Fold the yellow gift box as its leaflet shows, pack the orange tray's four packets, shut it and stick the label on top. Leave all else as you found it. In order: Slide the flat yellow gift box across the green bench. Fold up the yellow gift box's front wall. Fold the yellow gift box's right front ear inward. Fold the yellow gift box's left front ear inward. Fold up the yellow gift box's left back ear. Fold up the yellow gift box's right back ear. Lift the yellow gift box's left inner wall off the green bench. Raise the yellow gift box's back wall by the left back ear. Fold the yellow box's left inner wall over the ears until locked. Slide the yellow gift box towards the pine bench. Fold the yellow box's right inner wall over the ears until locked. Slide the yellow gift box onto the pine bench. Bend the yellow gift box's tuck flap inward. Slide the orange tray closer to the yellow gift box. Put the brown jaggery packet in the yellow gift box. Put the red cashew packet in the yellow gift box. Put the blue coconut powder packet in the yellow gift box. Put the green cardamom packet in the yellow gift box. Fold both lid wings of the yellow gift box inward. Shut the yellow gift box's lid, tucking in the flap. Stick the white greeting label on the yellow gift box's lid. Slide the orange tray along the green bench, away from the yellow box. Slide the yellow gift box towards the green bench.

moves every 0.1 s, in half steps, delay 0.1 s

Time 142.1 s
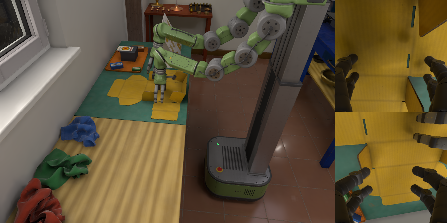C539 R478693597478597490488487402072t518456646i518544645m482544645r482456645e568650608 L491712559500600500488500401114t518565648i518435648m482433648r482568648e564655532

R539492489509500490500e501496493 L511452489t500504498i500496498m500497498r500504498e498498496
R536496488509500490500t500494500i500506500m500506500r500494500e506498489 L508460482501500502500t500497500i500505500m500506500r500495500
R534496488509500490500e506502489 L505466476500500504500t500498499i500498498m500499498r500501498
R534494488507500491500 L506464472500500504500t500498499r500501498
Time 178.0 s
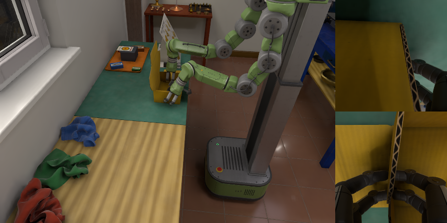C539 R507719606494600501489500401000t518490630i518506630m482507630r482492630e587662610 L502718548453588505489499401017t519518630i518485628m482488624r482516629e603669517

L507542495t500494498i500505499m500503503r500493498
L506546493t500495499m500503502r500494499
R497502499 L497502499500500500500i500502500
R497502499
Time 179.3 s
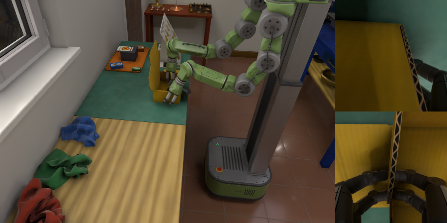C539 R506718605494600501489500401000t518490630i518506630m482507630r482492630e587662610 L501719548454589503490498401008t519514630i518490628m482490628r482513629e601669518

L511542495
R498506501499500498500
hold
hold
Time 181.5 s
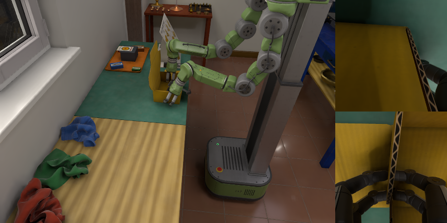C539 R507719605495600500489500401000t518490630i518505630m482507629r482492629e587662610 L501719550455589506488500401024t518523629i518482626m482479630r482524630e601669518

L506482498i500487505
L504474498t500498500i500492504
Ri500495497r500505498 L502478499t500496499i500503500
Lt500496499i500508498
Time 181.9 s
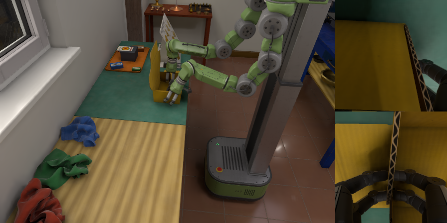C539 R507719605495600500489500401000t518490630i518505630m482507629r482493629e587662610 L502716549453588507488501401046t518528632i518467633m482476631r482524631e603669518

Li500509498
L502500499i500508498
Li500507498
Lt500501500i500503499m500501500r500499500
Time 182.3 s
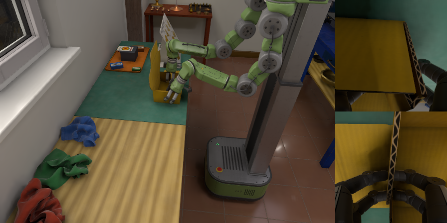C539 R507719605495600500489500401000t518490630i518505630m482507629r482493629e587662610 L502715550453588507488502401035t518524631i518473632m482476631r482524631e603669517

L502500499502500499500i500502499
L502498499504500500500t500497498i500507497m500507497r500492497
L501498497506500500500t500490496i500515493m500515493r500485493
L501498497506500500500t500485493i500522488m500522488r500478488
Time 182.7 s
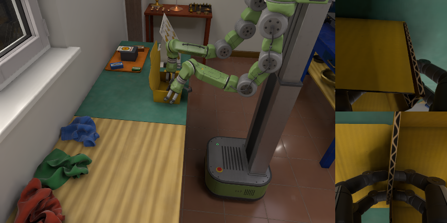C539 R507719605495600500489500401000t518490630i518505630m482507629r482493629e587662610 L502715550453588509488503401032t518525630i518476630m482478630r482522630e603669517

L501498497506502500500t500488494i500520489m500518490r500481489
L500498500508502499500t500490495i500516491m500515491r500481489
L500496500508500499500t500493497i500511495m500514492r500484491
L500496500508500499500i500511494
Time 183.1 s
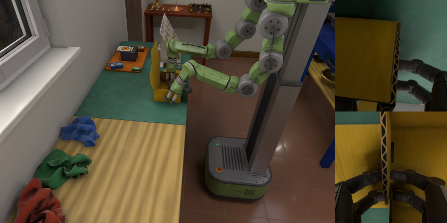C539 R507719605495600500489500401000t518490630i518505630m482507629r482492629e587662610 L502715549454588513487508401007t518514626i518491624m482489625r482512625e604669517

L500496500509498501500t500493496i500512493
L499498498509498501500i500512492m500515490
L501498497508500499500m500516489
L501498497508498499500
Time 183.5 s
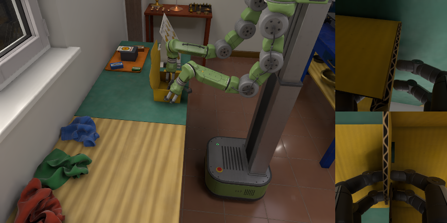C539 R507719605495600500489500401000t518490630i518505630m482507629r482492629e587662610 L502714549454587518487514402007t519514626i518491625m482489626r482511626e604669516

L501496497508498499500i500512491
L501496497511498500500
L501496497511498500500
L501496497510498498500m500517487
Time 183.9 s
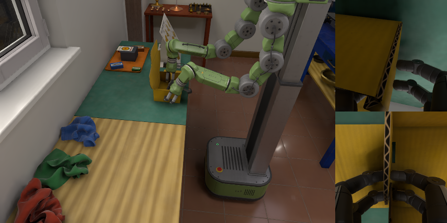C539 R506719605495600500489500401000t518490630i518505630m482507629r482492629e587662610 L502714549455586523487519403007t519514626i518491625m482488627r482511626e605669516

L501494497512498497500
L501494497513498499500
L502494499
Lt500492497i500512490r500487491
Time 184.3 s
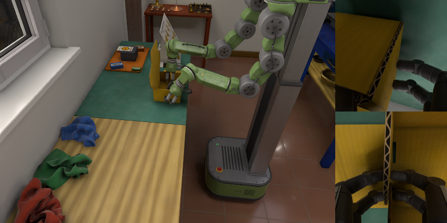C539 R506719605495600500489500401000t518490630i518505630m482507629r482492629e587662610 L502713548455585528487525404008t519515626i518491625m482487627r482510626e605669515

Rt500503498m500495499r500505499
hold
Lt500493498r500487492
L500504500494498500500t500497500i500507494m500513491r500492496
L500514500479498502500t500501502i500502497m500508494r500498499
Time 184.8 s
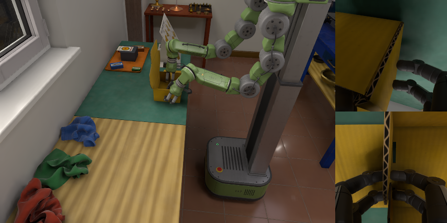C539 R506719605494600500489500401000t518490630i518505630m482507630r482492630e587662610 L502713548455585528487524404008t518515626i518491625m482487627r482510626e605669515

L503520501471498503500t500503503i500499499m500504497r500501501
L504522500469498504500t500505503i500497500m500500499r500502501
L504520500477500503500t500504501i500493504m500496502
L504522500t500494499i500502503m500503502r500494499
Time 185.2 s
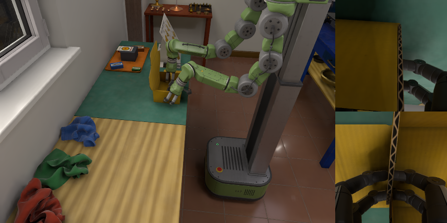C539 R506719605494600500489500401000t518490630i518505630m482507630r482493630e587662610 L502717548453588509487503401013t519518629i518490624m482489625r482513627e604669517

L504522498i500503503m500504502r500494500
L504524498t500494500m500504501
R500500500500500500500 L501498502
hold
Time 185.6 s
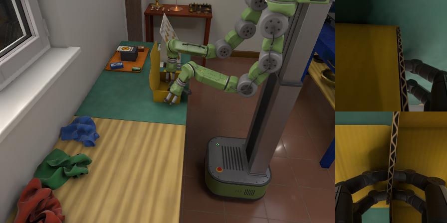C539 R506719605494600500489500401000t518490630i518505630m482507630r482492631e586662610 L502718548453588507488501401007t519513629i518490628m482490628r482512628e603669517

Lt500499499i500501499m500502499
hold
hold
R503502501 L503518501
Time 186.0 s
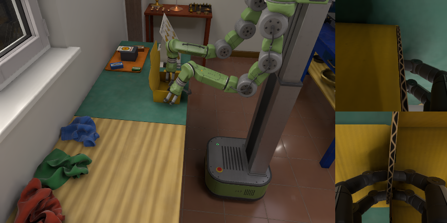C539 R506719605494600500489500401000t518490629i518505630m482507630r482492631e587662610 L501718548453588507487501401007t519513629i518490628m482490628r482512629e603669517

R505504502 L505532502498498501500m500501500r500497499
R505504502499500498500 L507540501i500499500
L507546501
hold
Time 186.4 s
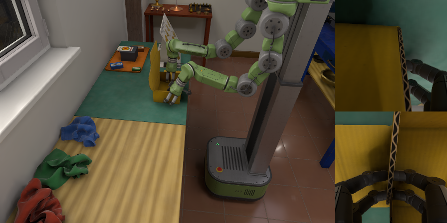C539 R507719605494600500489499401000t518490629i518505630m482507630r482492631e587662610 L501719548453588506488501401007t519513628i518490628m482490628r482512628e602669517

L506542500
Rt500503499i500496498m500494497r500505497
Lt500500501
Rt500502499i500497498m500496497r500504497 L504538500t500499500i500501500m500502499r500496499
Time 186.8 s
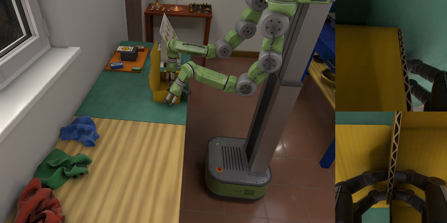C539 R507719605495600500489499401000t518490630i518505630m482507630r482492631e586662610 L502719548454589506488500401008t519513628i518490627m482490628r482512628e602669518

R500502500t500501499i500499499m500499499r500501499 L504532498t500496498i500506498m500507497r500491496
R502500499502502499500t500499500i500501500m500501500r500499500 L504526498500502504500t500493497i500509496m500510495r500488494
R502498499t500498500i500501500m500501500 L502518499500504504500t500493497r500488494
R501498497500502500500t500498500i500502500m500502500r500498500 L501510497
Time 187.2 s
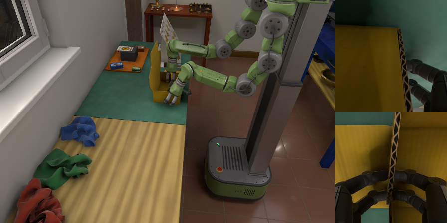C539 R507719605495600501488500401001t518489630i518506630m482508630r482491631e587662610 L502719548455589506487500401005t519512628i518491627m482491628r482512628e602669518

R503496497t500497500i500502500m500503500r500498500 L499504498502504506500
R503494497t500495500i500507500m500507500r500493500 L499498498i500508495m500510494
R501494497500502500500t500490500i500514500m500512500r500488500 L499498498
R501494497t500490501i500514500m500512500r500488500 Li500509494
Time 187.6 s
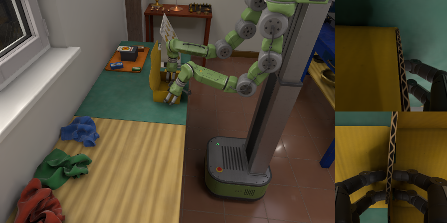C539 R507718605495600501487500401010t518485630i518510630m482513630r482487631e587662610 L501719548454589507485500401005t519512629i518491628m482491628r482512629e602669517

R504494498500502500500t500494501i500510501m500508500
R506492498t500502500i500501501m500501500r500499500
R506484498498502501500t500498500i500504500m500504500r500497500
R506472500496502502500t500492501i500509500m500509500r500492500
